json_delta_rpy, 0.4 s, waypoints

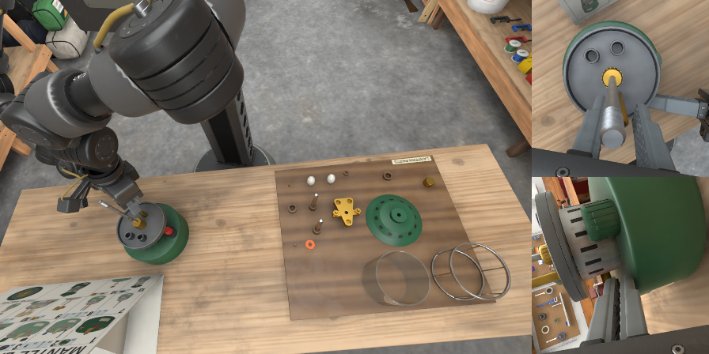R 474 -19 85, 35 89 -30, -11 -27 -96, 3. L 507 34 195, 17 -10 -98, -48 -88 0, 26. Base. Camera 651 413 735, -43 -13 -89, -17 98 -6

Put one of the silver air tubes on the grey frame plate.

{"right": {"position": {"x": -0.1, "y": -1.5, "z": -3.2}, "rotation": {"roll": -0.5, "pitch": 0.3, "yaw": -0.1}, "grip": 0.06}, "left": {"position": {"x": -1.2, "y": 4.3, "z": 34.0}, "rotation": {"roll": 0.0, "pitch": 0.1, "yaw": 0.5}}}
